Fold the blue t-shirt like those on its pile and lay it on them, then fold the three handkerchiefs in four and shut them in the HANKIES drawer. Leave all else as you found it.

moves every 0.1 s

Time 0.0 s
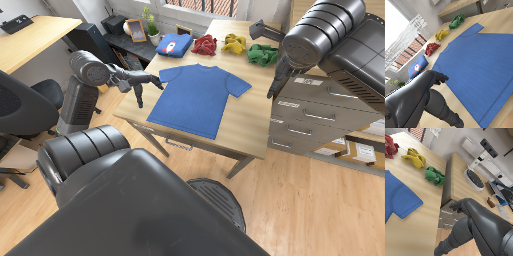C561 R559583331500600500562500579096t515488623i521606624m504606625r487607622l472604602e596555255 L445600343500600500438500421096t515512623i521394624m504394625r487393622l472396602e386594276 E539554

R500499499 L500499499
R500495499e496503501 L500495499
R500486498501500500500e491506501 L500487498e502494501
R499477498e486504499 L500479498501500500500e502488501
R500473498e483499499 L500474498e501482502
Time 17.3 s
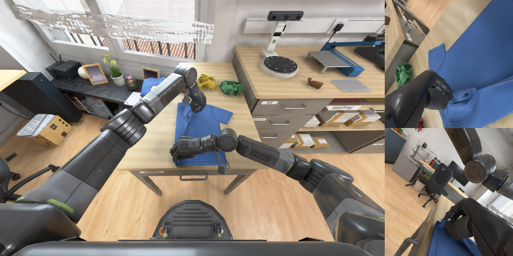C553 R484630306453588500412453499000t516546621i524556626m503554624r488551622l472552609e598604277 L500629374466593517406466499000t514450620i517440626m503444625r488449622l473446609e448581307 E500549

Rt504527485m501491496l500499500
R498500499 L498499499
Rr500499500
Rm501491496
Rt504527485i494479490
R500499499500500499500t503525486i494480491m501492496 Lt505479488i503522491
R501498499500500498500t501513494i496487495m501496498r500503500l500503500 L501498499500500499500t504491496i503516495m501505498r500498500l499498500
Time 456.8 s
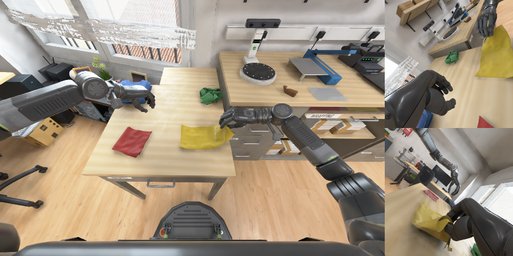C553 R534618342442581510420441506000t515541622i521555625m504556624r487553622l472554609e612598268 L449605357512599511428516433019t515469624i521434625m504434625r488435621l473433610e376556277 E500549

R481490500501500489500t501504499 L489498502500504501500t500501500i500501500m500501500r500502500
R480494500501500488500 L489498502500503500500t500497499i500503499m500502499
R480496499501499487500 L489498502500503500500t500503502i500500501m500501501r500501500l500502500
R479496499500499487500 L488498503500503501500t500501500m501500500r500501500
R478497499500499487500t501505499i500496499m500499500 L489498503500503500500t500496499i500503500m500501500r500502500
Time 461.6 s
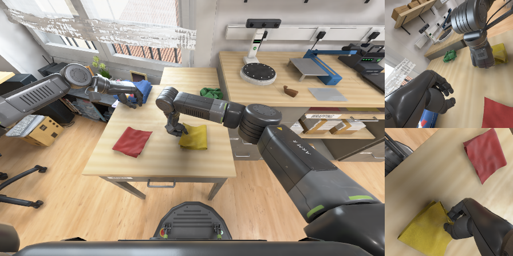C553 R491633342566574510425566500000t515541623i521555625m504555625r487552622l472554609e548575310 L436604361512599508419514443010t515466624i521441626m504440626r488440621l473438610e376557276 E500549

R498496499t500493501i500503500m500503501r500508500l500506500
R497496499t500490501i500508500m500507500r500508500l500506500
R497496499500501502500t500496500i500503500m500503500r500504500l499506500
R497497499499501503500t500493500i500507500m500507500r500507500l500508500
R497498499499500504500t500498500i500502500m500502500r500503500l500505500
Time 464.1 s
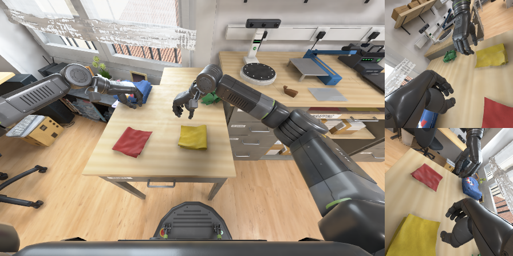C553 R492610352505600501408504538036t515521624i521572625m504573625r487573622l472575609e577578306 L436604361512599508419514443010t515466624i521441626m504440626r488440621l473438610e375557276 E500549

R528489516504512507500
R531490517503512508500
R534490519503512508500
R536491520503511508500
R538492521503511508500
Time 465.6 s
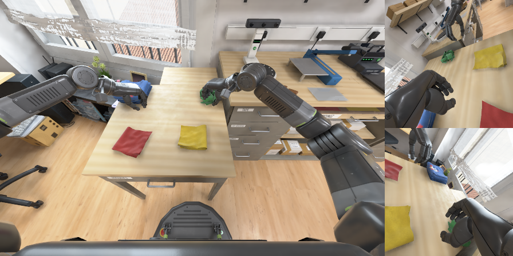C553 R521604369487598514431481570036t515521624i521572625m504573625r487573622l472575609e599581295 L442606359510599506419511442014t515467624i521439626m504439625r488439621l473436610e376557277 E500549

R520498506502512502500 L527508492499500503500
R520497506503513502500 L528508491499500503500t500502500i500498500m500498500r500497500l500498500
R520498506503513501500 L528509491498500503500t500502500e509498512
R520497506502513501500 L528509491498500503500t500503500i500497500m500498500r500498500l500498500e510496513
R520497506502513501500 L528510490498501503500
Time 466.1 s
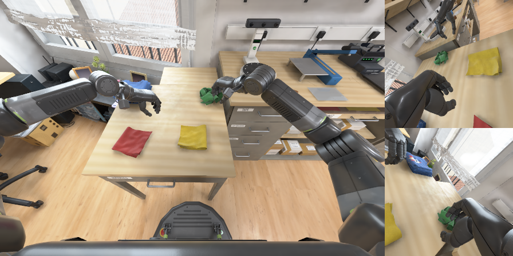C553 R531603373488597521450476583036t515521624i521572625m504573625r487573622l472575609e604582291 L456611355504600503419505442019t515471624i521436625m504436626r488435621l473434610e381556283 E500549

R521497506503512501500e508499494 L528510490498500502500t500502500i500497500m500498500r500498500l500498500
R520498505503512501500e507499494 L528511490498500502500m500498500
R520497506502513502500 L529511489498500503500t500502500r500498500l500498500
R519497506502513502500 L531512488498500503500
R519498506503512501500 L532514487498500503500i500499500m500499500l500498500
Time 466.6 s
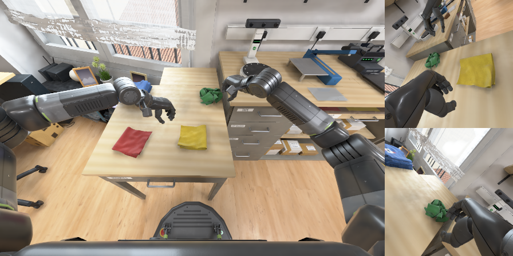C553 R541602377491596528471471591036t515521624i521572625m504573625r487573622l472575609e607582288 L471618350499600499418499442024t515473624i521434625m504434626r488433621l473431610e388557291 E500549

R516499504502510500500 L535515486498500503500r500499500
R512498503501508500500 L538515484498500504500t500501500i500498500m500499500e525502520
R506497502501504500500 L536516484498500504500m500499500
R502498500 L532516486498500504500t500501500m500499500r500499500l500499500
L524515489498500503500
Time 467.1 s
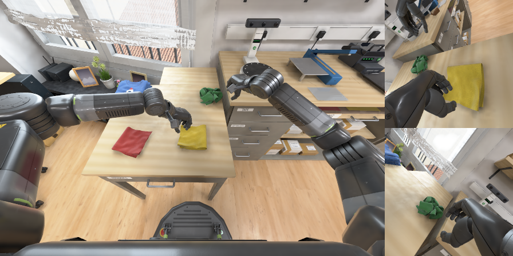C553 R546601379494595530480469593036t515521624i521572625m504573625r487573622l472575609e607583286 L489627342492600495419491443027t515474624i521432625m504432626r488432621l473430610e400559301 E500549

L516514493498500503500
L507514496
R499499499 L502513498
L499513499
L499512499
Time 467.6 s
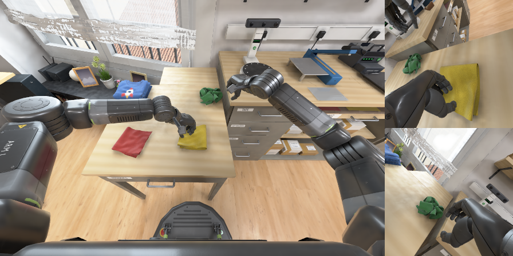C553 R546601379494595530480469593036t515521624i521572625m504573625r487573622l472575609e607583286 L492634341490599493419488443027t515474624i521432625m504432626r488431621l473429610e406563303 E500549

L499508499
L499504499
L498501502
L495500504
L491500508m500499500
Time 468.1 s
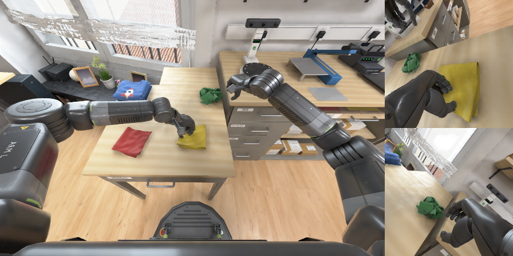C553 R546601379494595530480469593036t515521624i521572625m504573625r487573622l472575609e607583286 L490636342490599493419488443027t515474624i521432625m504432625r488431621l473429610e405565303 E500549

L488500512e497496499
L485500516
L483500518
L481500521i501499500
L481500522
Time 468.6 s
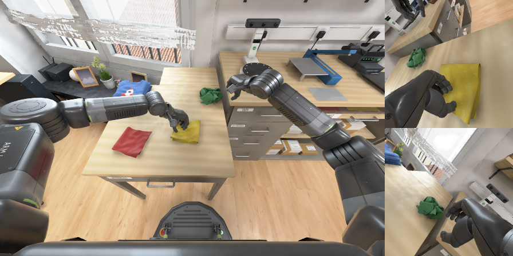C553 R546602379494595530480469593036t515521624i521572625m504573625r487573622l472575609e607583286 L482636352490599493419488443027t515474624i521432625m504432625r488431621l473429610e404564302 E500549

L483500519
L486500514
L492500508i500498501
L497500502i499498501
hold
hold
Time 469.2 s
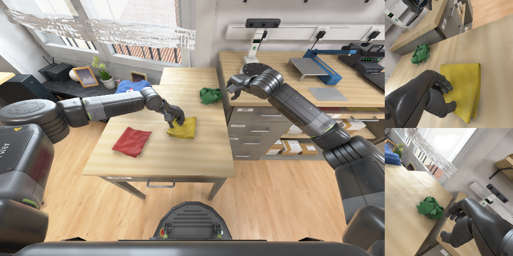C553 R546601379494595530480469593036t515521624i521572625m504573625r487573622l472575609e607583286 L478636358491599493419488443027t515474624i521432626m504432625r488431621l473429610e403565302 E500549

hold
hold
R498499500
Li500498500
R499499499
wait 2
L495500504
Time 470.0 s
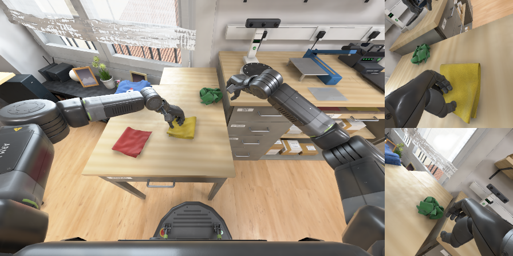C553 R545602379494595530480469593036t515521624i521572625m504573625r487573622l472575609e607583287 L478636358490599493419488443027t515474624i521432625m504432625r488431621l473429610e403565302 E500549

L490500509
L484500514
L480500517
L477500518
L477500516
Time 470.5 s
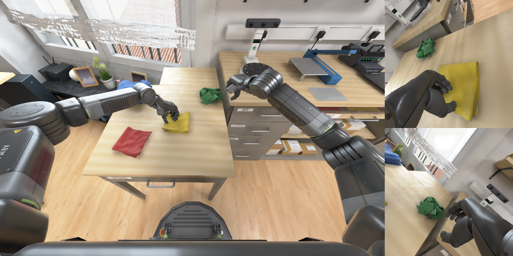C553 R545602379494595530480469593036t515521624i521572625m504573625r487573622l472575609e607583287 L469636366491599493419488443028t515474624i521431625m504432625r488431621l473429610e402566301 E500549

L476500514e499500500
L477501511
L475501509
L474501507i500500501
L470501507
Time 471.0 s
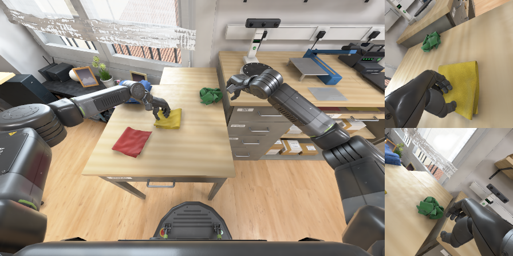C553 R545602379494595530480469593036t515521624i521572625m504573625r487573622l472575609e607583287 L456636372491599493419489443028t515474624i521431626m504431625r488431621l473429610e400566300 E500549

L468501506i500501500
L468501505
L471501504
L477501503
L484500501
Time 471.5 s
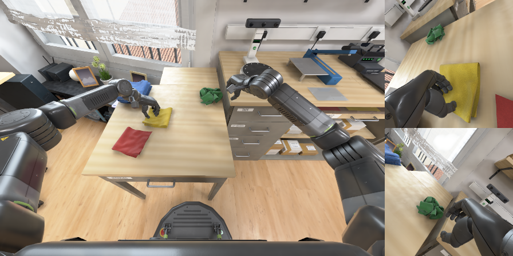C553 R545602379494595530480469593036t515521624i521572625m504573625r487573622l472575609e607583287 L442636375491599493419489443027t515474624i521432625m504431625r488431621l473429610e397568297 E500549

L492498499
L497495499
L500491499e500492502
L500486499
L500484499
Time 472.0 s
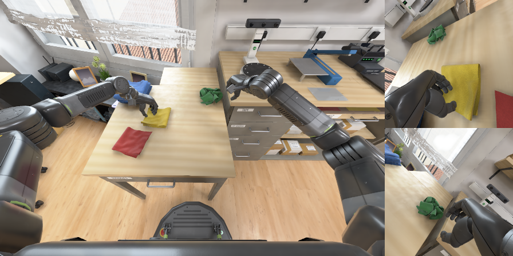C553 R545602379494595530479469593036t515521624i521572625m504573625r487573622l472575609e607583286 L441633375490599493419488443027t515474624i521432625m504431625r488431621l473429610e396566296 E500549

L501484499500500499500t500501500i500499500r500499500l500499500
L503485500502499497500
L506486502503498496500t500502500m500499500r500499500
L511486504504497495500
L516485506505497495500i500499500r500499500l500499500
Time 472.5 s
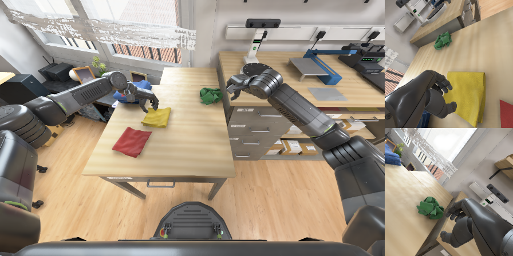C553 R545602379494595530479469593036t515521624i521572625m504573625r487573622l472575609e607583286 L444626376497600498420496440030t514476624i521431626m504431625r488430621l473429610e394564295 E500549

L521485508505498495500m500499500
L526484510504498495500t501501500i500499500m500499500r500499500l500498500
L531484512504498494500i500499500m500499500r500499500
L535484514505497494500t500502500i500499500m500499500r500499500e516497512
L539484516505497495500t500501500m500499500r500499500e521495515
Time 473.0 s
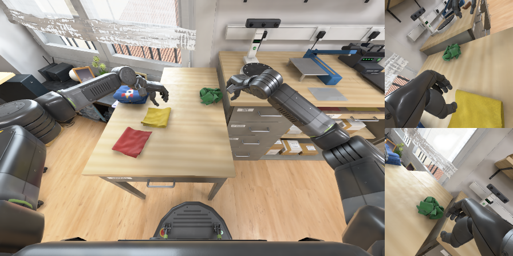C553 R545602379494595530480469593036t515521624i521572625m504573625r487573622l472575609e607583286 L460618383506600506423509436033t515477624i521429626m504429625r488429621l473427610e399563299 E500549

L542483517504498495500t500501500i500499500m500498500r500499500l500499500e526496516
L546483518504498495500t500501500m500499500r500499500e531498517
L546482520505497495500i500499500m500499500r500499500l500499500e533498516
L540485516504498495500e530499514
L530489512503498496500
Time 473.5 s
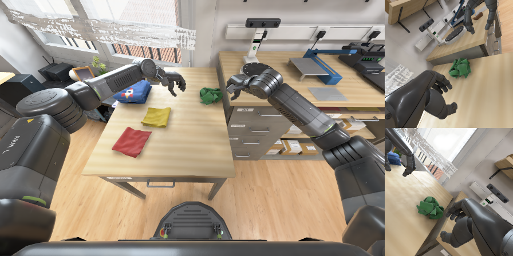C553 R545602378494595530480469593036t515521624i521572625m504573625r487573622l472575609e607583286 L483610393515598513427519434035t515478624i521428626m504428625r488427622l472426610e413561307 E500549

L516494506
L505496502
hold
hold
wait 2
L499500498
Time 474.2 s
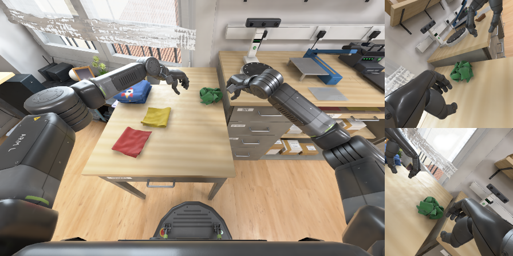C553 R545601378494595530480469593036t515521624i521572625m504573625r487573622l472575609e607583286 L485609395515598514428521434035t515478624i521428626m504428625r488427622l472426610e417561308 E500549

L498500498
hold
hold
hold
R498500499501499502500t500499500i500501500m500501500r500501500l500501500 L508503501502497497500t500502500i500498500m500498500r500498500l500498500
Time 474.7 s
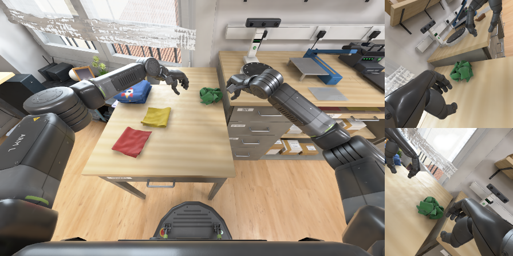C553 R545601378493595530479469593036t515521624i521572625m504573625r487573622l472575609e607583286 L485609395516598514428521434035t515478624i521428626m504428625r488427622l472426610e417561308 E500549

R497502498502498503500t500498500i500503500m500502500r500502500l500503500 L516507504504494494500t500503500r500497500l500497500
R497505497503496504500 L525513506505491490500t500506500i500495500m500495500r500495500l500495500
R496506497504495505500t501497500i500503500m500503500r500503500l500503500 L529515508506488488500t500502500i500498500m500498500r500498500l500498500
R496505497504495506500 L527514507506488488500t500506500i500493500m500494500r500494500l500494500
R496504497504496505500 L522511506506490489500t500505500i500495500
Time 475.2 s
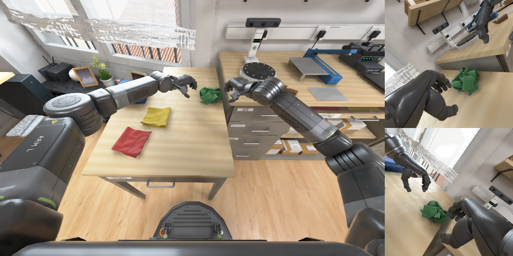C553 R543604378483592535476462589043t515518624i521576625m504576625r487576622l472578609e609586282 L499616399529592527447539425047t515484624i521422626m504422626r487421622l472419610e422566309 E500549

R496504497504496505500t500498500i500502500m500502500r500502500l500502500 L519510505506491490500t500503500i500497500m500497500r500497500l500497499
R495504497503496505500 L518510504506491490500t500506500i500495500m500495500r500495500l500495499
R496505498503495505500i500501500m500501500 L515510505506490489500t501500500i500500499m500500499r500499500l500499500
R495505498504495505500t500497500i500502500m500502500r500502500l500502500 L512510508505491490500t500505500i500495500m500495500r500495500l501498501
R495506497504495505500t500499500i500501500m500501500r500501500l500501500 L511511509504493493500t500501500i500499500m500499500r500499500l501500500
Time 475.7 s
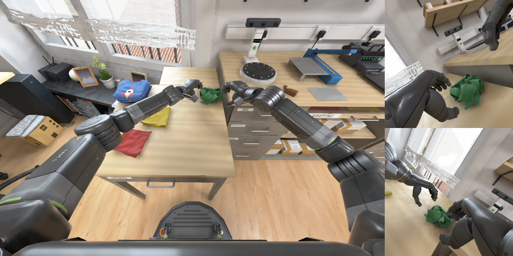C553 R540607377472588539472454584047t515516624i521578625m504578625r487579622l472581609e611588279 L508621403540582540467554423057t515489624i521417625m504417625r487416622l473415610e430583306 E500549

R495506497504495506500t500497500i500503500m500503500r500503500l500503500 L511510509504494496500t500505500i500495500m500495500r500495500l501498500
R495506497505494506500t500499500i500501500m500501500r500501500l501501500 L511510509504495496500t500501500i499500500m500499500r500499500l500498500
R494507497505494506500t500496500i500503500m500503500r500503500l501503500 L509508509505496496500t500505500i500496500m500495500r500496500l500497500
R495506497504495506500t500499500i500501500m500501500r500501500l500501500 L507507508504496496500t500501500i500499500m500499500r501500500l499498500
R495505497504495506500t500497500i500503500m500503500r500503500l500503500 L504506506503496496500t500504500i500496500m500496500r500497500l500496499
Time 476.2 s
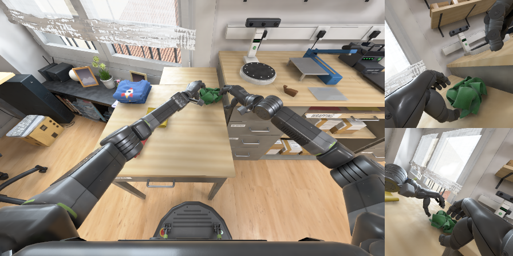C553 R538611376458581542470444577053t515513624i521581625m504581625r487581622l472584609e612590275 L513626409542577549477561424065t515493624i521413625m504413625r488413622l473411609e443593302 E500549

R496503497503496504500 L502505504503497497500m500498500
R498502498502498502500 L500502502l500498499
R498500499 L499500501501499499500
hold
hold
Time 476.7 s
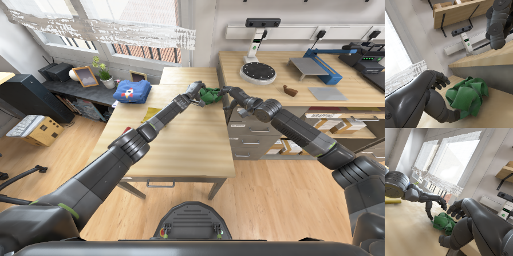C553 R537612376455578543469441575056t515511624i521582625m504583625r487583622l473586609e613590275 L513628410542575551480563425070t515496624i521411625m504411625r487411622l472409608e449595301 E500549

hold
hold
L499498498
R499498498
hold
L499498499
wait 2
